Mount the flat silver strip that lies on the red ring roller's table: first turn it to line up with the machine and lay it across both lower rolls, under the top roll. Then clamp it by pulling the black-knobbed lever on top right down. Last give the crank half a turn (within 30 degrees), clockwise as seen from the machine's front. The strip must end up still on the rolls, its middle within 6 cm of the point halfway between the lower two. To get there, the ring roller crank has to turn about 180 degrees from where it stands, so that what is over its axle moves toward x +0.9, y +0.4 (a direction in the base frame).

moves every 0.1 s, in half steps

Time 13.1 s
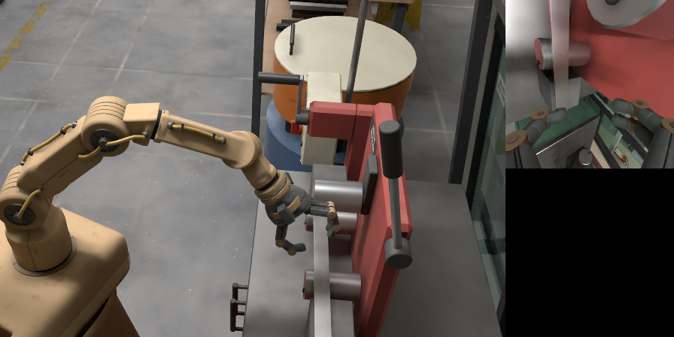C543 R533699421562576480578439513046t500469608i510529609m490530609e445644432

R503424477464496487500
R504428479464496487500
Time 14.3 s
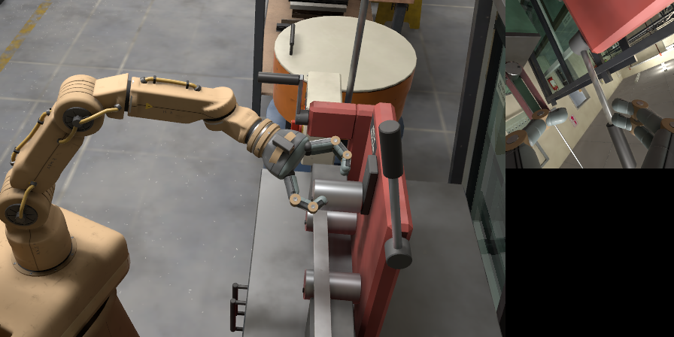C543 R535652409582521447556455570046t500469608i510529609m490530609e436637434

R505444487464496487500
R508444488463496488500
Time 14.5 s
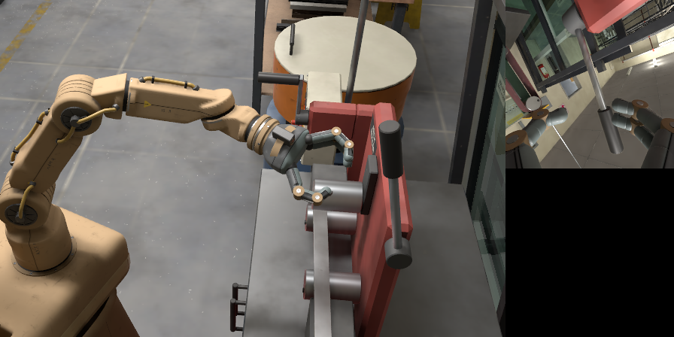C543 R536646407584510447553463576046t500469608i510529609m490530609e435636433

R513444487463494488500
R521446485464494487500
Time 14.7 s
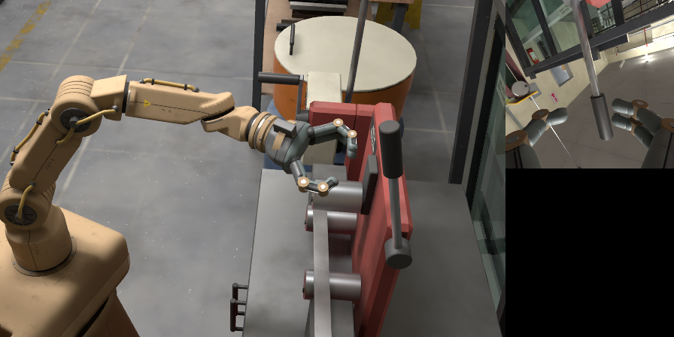C543 R537639405585499448550472582046t500469608i510529609m490530609e436637433

R539450481466494487500
R555458478468492485500
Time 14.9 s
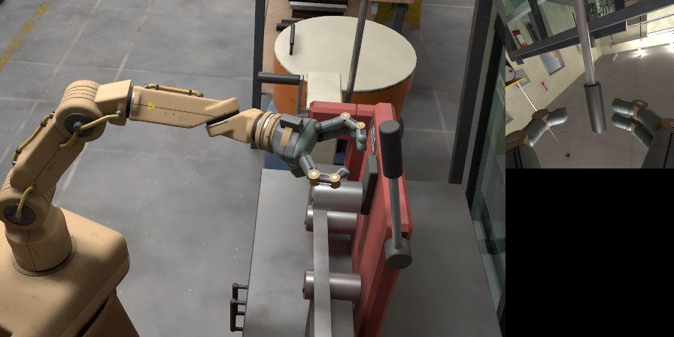C543 R541633403586489450547480586046t500469608i510529609m490530609e439639431

R558470477472492486500
R553480478479492488500
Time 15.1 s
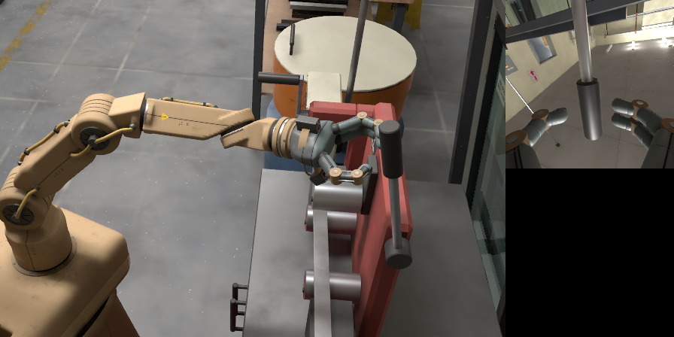C543 R545630401587481454544485589046t500469608i510529609m490530609e445644429

R541486483486494491500
R530492487490494492500
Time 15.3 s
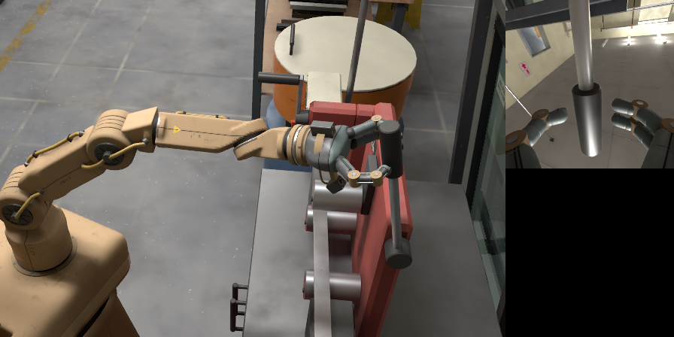C543 R551628398587475457541490590046t500469608i510529609m490530609e450650427

R519494494492494493500
R512496497495496495500
